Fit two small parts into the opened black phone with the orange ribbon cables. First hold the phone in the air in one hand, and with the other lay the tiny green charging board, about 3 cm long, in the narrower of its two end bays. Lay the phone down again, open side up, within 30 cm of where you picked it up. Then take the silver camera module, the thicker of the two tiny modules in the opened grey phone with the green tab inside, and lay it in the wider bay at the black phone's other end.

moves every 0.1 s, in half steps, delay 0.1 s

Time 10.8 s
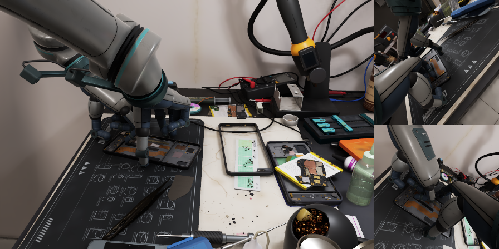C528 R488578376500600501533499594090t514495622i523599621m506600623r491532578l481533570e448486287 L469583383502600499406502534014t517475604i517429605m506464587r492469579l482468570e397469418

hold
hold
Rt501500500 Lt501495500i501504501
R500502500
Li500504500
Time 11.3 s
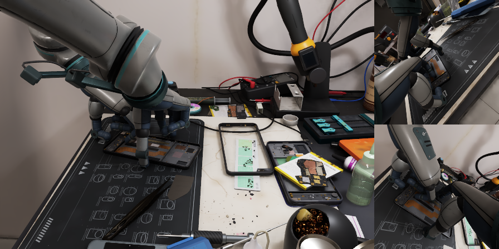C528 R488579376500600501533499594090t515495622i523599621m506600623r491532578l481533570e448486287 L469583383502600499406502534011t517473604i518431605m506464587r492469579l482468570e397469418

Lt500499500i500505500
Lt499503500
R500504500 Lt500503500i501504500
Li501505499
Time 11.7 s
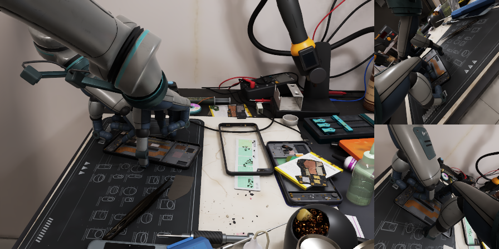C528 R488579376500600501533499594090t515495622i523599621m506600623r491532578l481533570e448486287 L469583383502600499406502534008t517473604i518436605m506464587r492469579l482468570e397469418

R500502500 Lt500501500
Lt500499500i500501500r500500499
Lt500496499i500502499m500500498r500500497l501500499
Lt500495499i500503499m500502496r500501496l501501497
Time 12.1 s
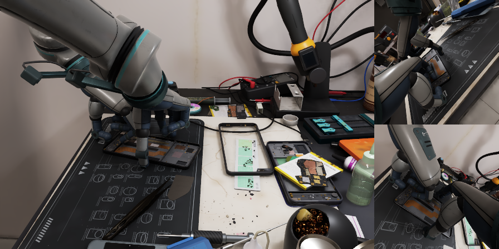C528 R488579376500600501533499594090t515495622i523599621m506600623r491532578l481533570e448486287 L469583383502600499406502534007t517473604i519439604m506464587r492469578l482468570e397469418

Lt500496499i500504499m500502496r500501496l502501496
Lt501496498i501505498m500502496r500501496l502501496
Rt502500501 Lt500496498i501506497m500502496r500501496l502500496
Lm500501496r500501496l501500496
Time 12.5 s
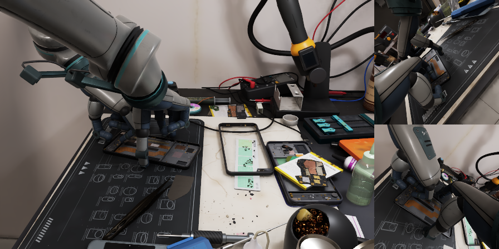C528 R488579376500600501533499594090t514495622i523599621m506600623r491532578l481533570e448486287 L469583383502600499406502534003t518471604i519438604m506466582r492470574l483469565e397469418

Lm500501496r500501496l501501496
Rt502500500 Lm501501496r500501496l501501496
Lm501501496r500501496
Lm500501496r500501496
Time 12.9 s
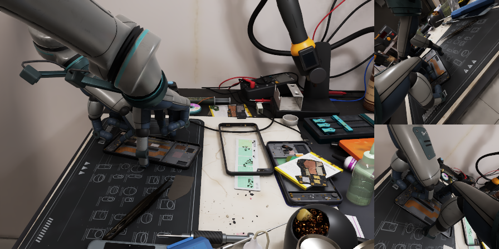C528 R488579376500600501533499594089t514495622i523599621m506600623r491532578l481533570e448486287 L469583383502600499406502534002t517470605i518438604m507468577r492471569l484470560e397469418

L502504500502500500500m500501496r500500496l500499499
R502502500501500504500t503500500 L502500500502500502500
R502500500503500507500 L502494500503500507500m500500497r500500497l500499499
R502500498504502509500 L504488499504500511500
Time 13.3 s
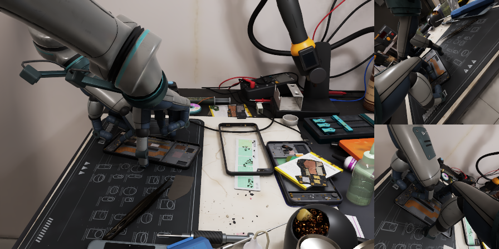C528 R488579376498600501533499594090t515495622i523599621m506600623r491532578l481533570e448488286 L469583384500600500406500534002t517470605i518438604m507469572r492472566l483470558e397468415

R502498498504502511500 L504482499504500511500m500499498r500500497
R502498498504500511500t501500499 L502484498504500509500
R502498500505500507500t499500500 L502486500504500509500
R502500500503500505500
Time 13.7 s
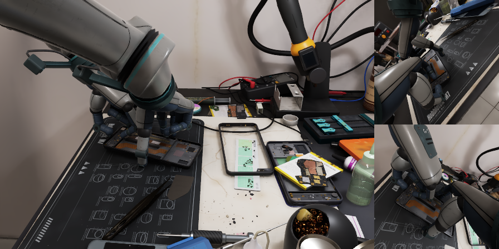C528 R488578375490599504533499594089t517495622i523599621m506600623r491532578l481533570e450492283 L469580383492600503406492534002t518470605i518438605m507468570r492472565l483469557e397464404

Rt498500500 L500496500
L500500500
Rt499505500i500496501m500495500
Rt500505500
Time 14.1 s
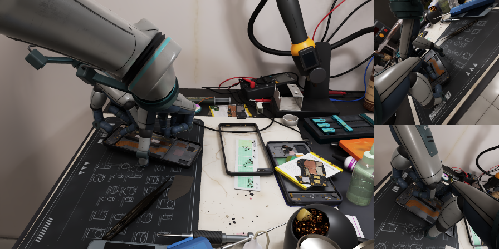C528 R488578376489599505533499594087t515496622i523598621m506599623r491532578l481533570e451493282 L469579383491600504406490534002t518470605i518438605m507468570r492472565l483469557e397463403

Rt500505500i500496501m500495500
Rt500505500m500495500
Rt500505500i500498501m501495500
Rt500502500i500498501m501495500
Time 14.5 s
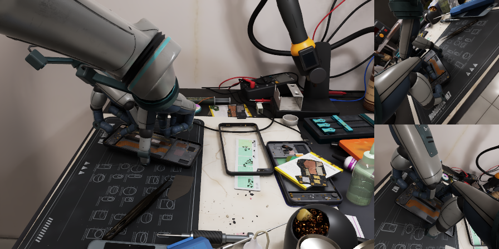C528 R488578376489599505533499594077t515501622i523594622m506593623r491532578l481533570e451493282 L469579383491600504406490534002t518470605i518438605m507468570r492472565l483469557e397463403

Rt500499500i500497501m501500500
Rt500498500i500495501
Ri500495501
Rt500504500i500499500m499498500l501500500
Rt500510500i500498500m499496500r500499497l501499498
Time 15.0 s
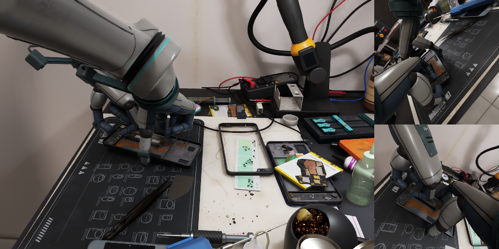C528 R488578376489599505533499594076t515500622i523590623m507592623r491532578l481533570e451493282 L469579383491600504406490534002t518470605i518438605m507468570r492472565l483469557e397463403

Rt500512501i500497501m499495500r500499496l502499496
Rt500510500i500495501m500495500r500499496
Rt500511500i500492501m500493500r500499496l502499496
Rr500499496l501499496
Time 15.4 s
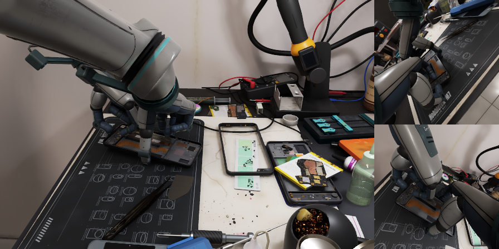C528 R488578376489599505533499594073t515503622i523591622m506591623r492531575l483531566e451493282 L469579383491600504406490534002t518470605i518438605m507468570r492472565l483469557e397463403

Ri500493501r500499496l501499496
Rr500499496l501500496
Rr500499496l501500496
Rr500499496
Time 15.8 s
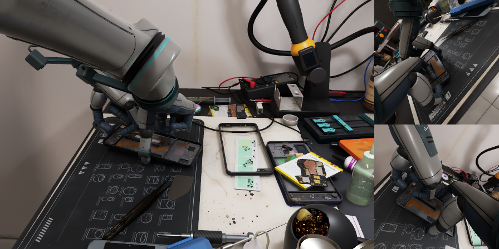C528 R488578376489599505533499594073t515503622i524591623m506590623r492529570l483530561e451493282 L469579383491600504406490534002t518470605i518438605m507468570r492472565l483469557e397463403

Rr500499496l500500497 Lt499498499i501505498
Rr500500496 Lt499499499i500502499r500500499
Lt500501500i500499500r500500499
Rt499511500r500500497 Lt500504501i499497500r499500500
Li499496500r499500500
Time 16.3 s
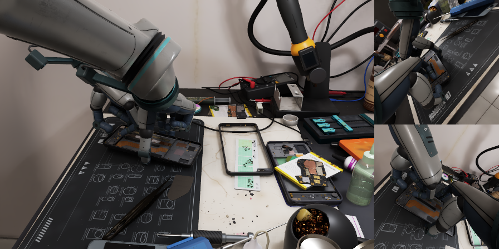C528 R488578376489599505533499594072t515503622i524590623m506590623r492529565l483530557e451493282 L469579383491600504406490534004t518471605i518437605m507468570r492472565l483469557e397463403

Lt500501499m500499507r500499505l500500502
L500496500i500498500m500498509r500499506l500500508
L501474506m499497510l500500506
L504452519500498500500t500494499i501504499m499497511r499498509l499498511
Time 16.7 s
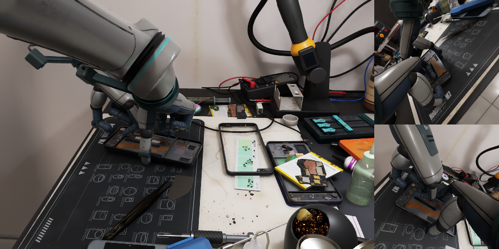C528 R489578376489599505533499594073t515503622i524590623m506590623r492529565l483530557e451493282 L469577384491600504406490534008t518472604i518433605m507466579r492471571l483469562e395462402

L510444545500494498500t499497499i500502499m499498507r499498506l499498508
R500498500 L515450570498490498500t499496500i500504500m500499505r499498505
R500494500 L523462590498486498500t500500499i500501500m500499501r500499501
R500490502 L531476594499482496500t501498499i501504499m500501498r500501497l501500498
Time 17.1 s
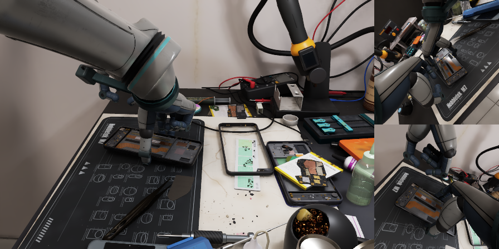C528 R488578375489599505533499594072t514503622i524590623m506590623r492529565l483530557e450493282 L473566398492600502404492527002t517468604i518437605m506464586r491468578l482468570e389459405

R500486500498500498500t502511500i499494501 L544486588499480496500t500502500i500501500m500500501r500500499l501500501
R500482500497500493500 L561494577501480496500t500499500i500503499m500500499r500501498l501500500
R500478500497500493500 L578504560501480496500t500500501i500501500m500499502r500500501l500500502
R498476500497500493500 L589510544499480494500t500497499i500503499m500500499r500501498l501500500
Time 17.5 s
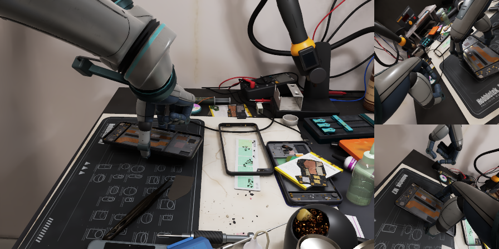C528 R488574376493600504533499594072t515503622i523590623m506590623r492529565l483530557e449489283 L486564415495600501401495512001t518467603i519439604m506464585r491469577l482468569e396464408

R498476500497500493500 L598514533499478494500t500499501i500499501m500499501r500500501l500499502e570552473
R498476502497500493500 L601518527501478494500e574560465
R498478500499498494500 L594524520501482494500t500500501e566566474
R500478502499498496500 L586530519501484496500m500500501r500500499e560574483
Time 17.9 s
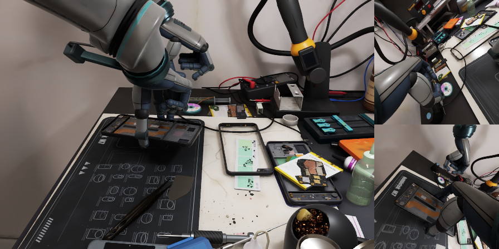C528 R488569375498600502533499594072t516503622i523590623m506590623r492529565l483530557e446484283 L507568422498600500400498497000t518466604i519438605m506464586r491469579l482467570e411477403

R500482502497500495500t499512500 L563536512r500500499e544566494
R500486502 L538540505e528550501
L516526503e514526503
Le502506500
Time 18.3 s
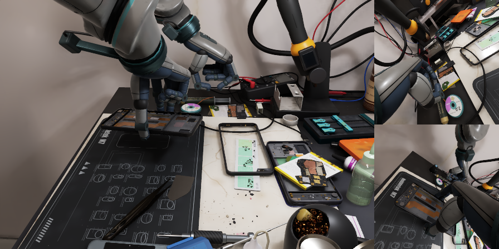C528 R488566376500600501533499594072t514503622i523590623m506590623r492529565l483530557e444481284 L516575424499600500400499493000t518466604i519438605m506464587r491469579l482467571e418488403

R498500498
hold
L500504498
L504520499498504498500
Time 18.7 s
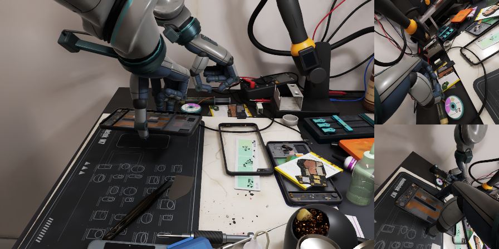C528 R488566376500600501533499594072t514503622i523590623m506590623r492529565l483530557e444481284 L516575424499600500400499493000t518466604i519438605m506464587r491469579l482467571e418488403

L508538500498508498500
L508542502500506498500
L504534499
R500498500500500498500t501512500 L500518498
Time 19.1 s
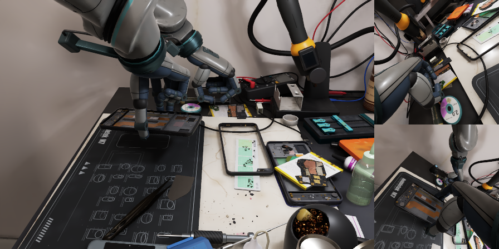C528 R488566376500600501533499594072t514503622i523590623m506590623r492529565l483530557e444481284 L518584424501600500400500497000t518466604i519438605m506464587r491469579l482467571e420494406

hold
R500500500
hold
hold
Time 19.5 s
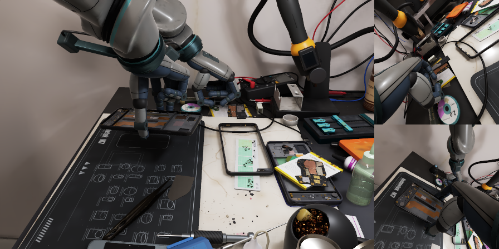C528 R488566376501600501533499594072t515503622i523590623m506590623r492529565l483530557e444481284 L517584424501600500400501497000t518466604i519438605m506464587r491469579l482467571e420494406

L500502500
L500506500
L500506500
L500504500
L500502500
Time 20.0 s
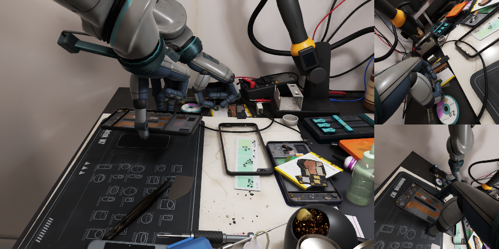C528 R488566376501600501533499594072t515503622i523590623m506590623r492529565l483530557e444481284 L518585424501600500400501497000t518466604i519438605m506464587r491469579l482467571e420495406

L500504500
Lt500501500
hold
hold
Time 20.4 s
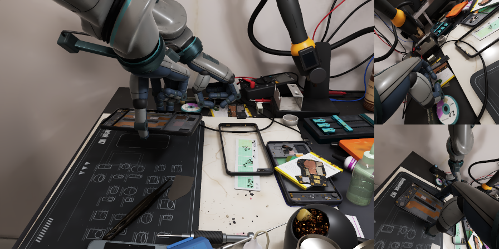C528 R488566376501600501533499594072t515503622i523590623m506590623r492529565l483530557e444481284 L518585424501600500400501497000t518466604i519438605m506464587r491469579l482467571e420495406

Lt500497500i500503499
Lt500495500i501505499
hold
Li501505499
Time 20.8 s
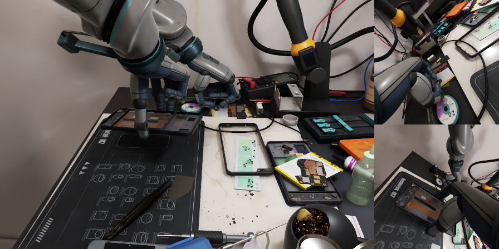C528 R488566376501600501533499594072t515503622i523590623m506590623r492529565l483530557e444481284 L517585424501600500400501497000t518463603i519442604m506464587r491469579l482467571e421495406

Lt500499501i500505499
Lt500502500i500502499l501500500
Rt502512500m501495500 Lt501499498i501504497m500501496r500501496l501501497
Lt501497497m500502496l501501496
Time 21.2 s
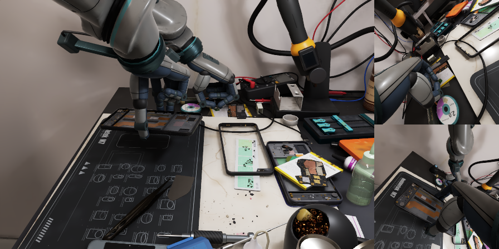C528 R488566376501600501533499594072t515503622i523590623m506590623r492529565l483530557e444481284 L518585424501600500400501497000t518463604i519444604m506464587r491469579l482468570e421495406

Lt501495498i501505497m500502496r500501496l502501496
Lt500495498m500502496r500501496l502500496
Lm500502496r500501496l502500496
Lm500501496r500501496l501501496
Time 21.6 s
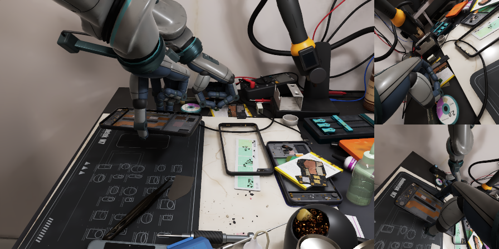C528 R488566376501600501533499594072t516502622i523590623m507590623r492529565l483530557e444481284 L517585424501600500400501497000t518462603i520444604m506466581r491470574l483469564e420495406

Lm500501496r500501496l500501496
Lm500501496r500501496l500501496
Lm500501496r500501496
Lm500501496r500501496l500500498
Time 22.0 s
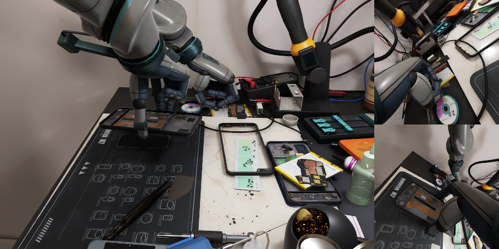C528 R488566376501600501533499594072t516502622i523590623m507590623r492529565l483530557e444481284 L517585424501600500400501497000t518462603i520444604m507468576r492471569l484470559e420495406

R500500500502500502500 L500498500m500500496r500500496
R500500500503500505500 L500490500
R502500498503500505500 L498470500
R500498498503500505500 L493448497m500500498r500500497l501499500
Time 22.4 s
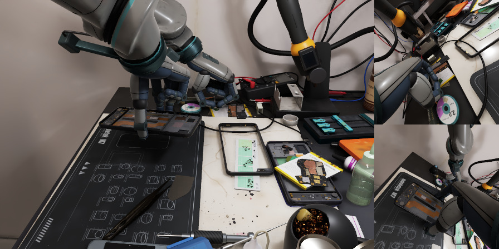C528 R488566376499600502533498594072t516502622i523590623m507590623r492529565l483530557e445483283 L517584424501600500400501497000t518462604i520444604m507468572r492472566l483470557e420493406

R498498500 L473436493500506500500
L447434488500510500500
Rt500512500 L428442484500514500500
L414456481500516502500
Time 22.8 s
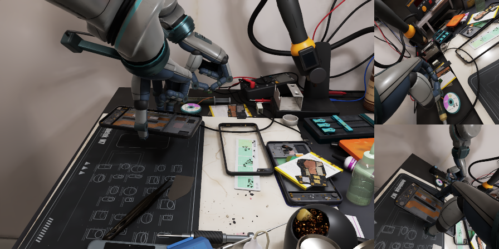C528 R488566376497600503533498594072t516502622i523590623m507590623r492529565l483530557e446483282 L509570422501600500400501502000t518462604i520444604m507468570r492472565l484469556e410478407

L406466478500516502500
L405472474500516502500
L406476468500516502500
L410480460498518502500
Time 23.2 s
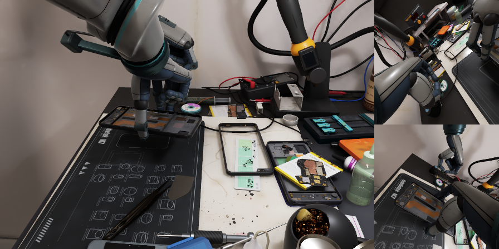C528 R488566376497600503533498594072t515502622i523590623m507590623r492529565l483530557e446483282 L489563417501600500401501514000t518462604i520444604m507468570r492472565l484469556e394464412

L423484445498518502500
L437490427500516502500
L456498412500514502500
L473506405500512502500
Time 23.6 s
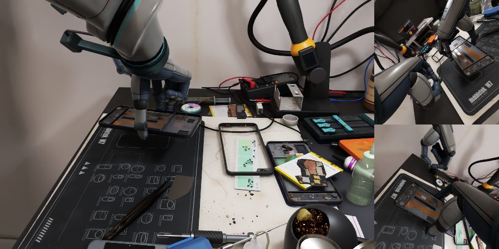C528 R488566376497600503533498594072t515502622i523590623m507590623r492529565l483530557e446483282 L474560403501600500403501526000t518462604i520444604m507468570r492472565l484469556e383458411

L484514413
L490520427
L494524448
L497528473
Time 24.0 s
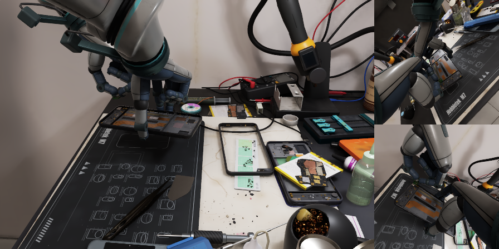C528 R488566376497600503533498594072t515502622i523590623m507590623r492529565l483530557e446483282 L470563385500600500404500530000t518462604i520444604m507468570r492472565l484469556e386457404

L500520490
hold
hold
L500502500
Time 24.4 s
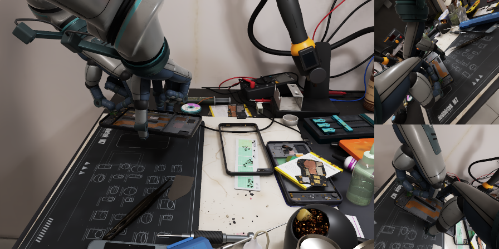C528 R488566376497600503533498594072t515502622i523590623m507590623r492529565l483530557e446483282 L470567383500600499404500529000t518462604i520444604m507468570r492472565l484469556e388458405

L500504500
L500504500
hold
L500502500
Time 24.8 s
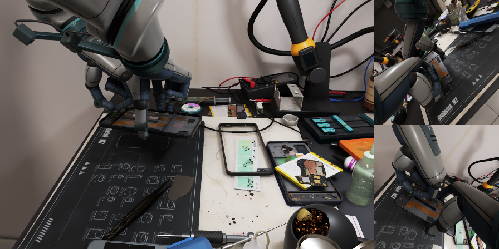C528 R488566376497600503533498594072t515502622i523590623m507590623r492529565l483530557e446483282 L470567383500600499404500530000t518462604i520444604m507468570r492472565l484469556e388459405

hold
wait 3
L498500502
hold
hold
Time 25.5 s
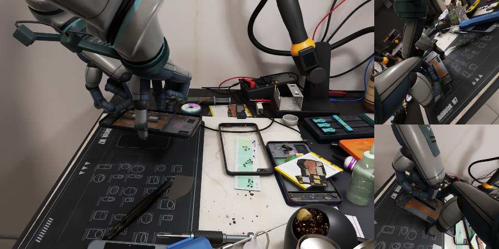C528 R488566376497600503533498594072t515502622i523590623m507590623r492529565l483530557e446483282 L470568383500600499404500530000t518462604i520444604m507468570r492472565l484469556e388459406

hold
Ri500495501m499494500
L500502498
L500504498t500495496r500499498l500500501
L500506500
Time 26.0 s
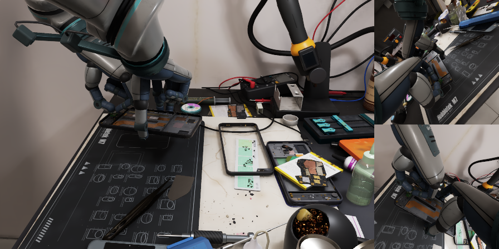C528 R488566376497600503533498594072t515502622i524590623m506590623r492529565l483530557e446483282 L470568383500600499404500530000t518462604i520444604m507468570r492472565l484469556e389459406

hold
L500504500t500496497i501504498
Lt500499499i500501499r500500499l501500500
Lt500501500i500499500r500500501l501500500
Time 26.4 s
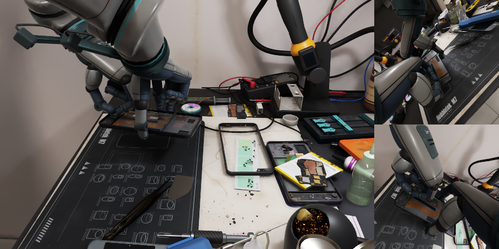C528 R488566376497600503533498594072t515502622i524590623m506590623r492529565l483530557e446483282 L470569383500600499404500530000t518462603i520444604m507468570r492471564l483469556e389459406

Lt500504500i499497500l501500500
Lt500504501l500500501
Lt500502501i499496501m500500503r500500502l500500502
Lr500500503l499500505
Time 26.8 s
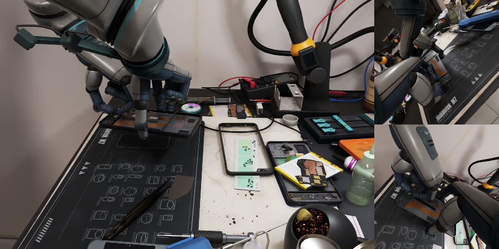C528 R488566376497600503533498594072t515502622i524590623m506590623r492529565l483530557e446483282 L470569383500600499404500530000t518465604i519441604m507468570r492471566l483469557e389459406

L500496500m500498510l499500509
L500492500t500501500i500499500r499500503
L500486500r499500503l500499505
L500478500m500499503r499499503l500498504
